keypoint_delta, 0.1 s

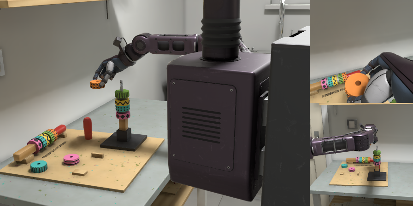R -194 295 1231, -55 76 -33, -52 0 86, 29, tips 12 11 104, 12 67 106, 5 38 53, -8 35 48, -18 35 43. Base. Camera 541, -1 29 96, 100 2 0

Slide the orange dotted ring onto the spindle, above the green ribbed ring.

R541477519485500520505500496t501514498i502485498m500500499r500501499l500500500 B500500500
